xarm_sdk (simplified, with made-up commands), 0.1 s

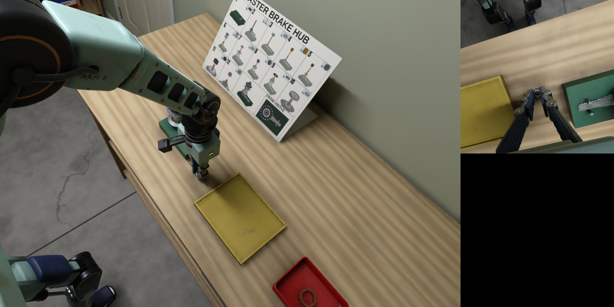R 542 22 874, 0 1 -100, 4 100 1, 16. Base. Camera 317 -296 1573, 40 37 -84, 77 -64 8
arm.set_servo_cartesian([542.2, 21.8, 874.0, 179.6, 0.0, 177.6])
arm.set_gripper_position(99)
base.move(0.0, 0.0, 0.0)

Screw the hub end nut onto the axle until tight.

arm.set_servo_cartesian([542.2, 21.8, 888.0, 179.6, 0.0, 177.6])
arm.set_gripper_position(0)
